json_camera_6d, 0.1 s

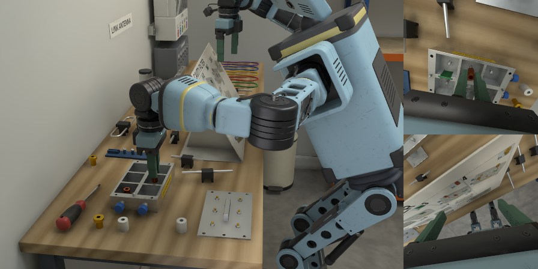R 87 -270 1415, 1 91 41, 43 -37 82, 110. L -122 93 1077, 1 91 42, -16 42 -89, 15. Base. Camera 1468, -1 -91 -41
{"right": {"position": [0.087, -0.270, 1.415], "rotation": [-0.902, -0.171, 0.396, 0.432, -0.373, 0.821], "gripper": 0.110}, "left": {"position": [-0.122, 0.093, 1.077], "rotation": [0.986, 0.061, -0.153, -0.165, 0.418, -0.893], "gripper": 0.015}, "base": [0.000, 0.000, 0.000]}

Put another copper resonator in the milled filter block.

{"right": {"position": [0.087, -0.271, 1.415], "rotation": [-0.902, -0.172, 0.396, 0.432, -0.373, 0.822], "gripper": 0.110}, "left": {"position": [-0.122, 0.099, 1.079], "rotation": [0.986, 0.063, -0.152, -0.165, 0.419, -0.893], "gripper": 0.000}, "base": [0.000, 0.000, 0.000]}
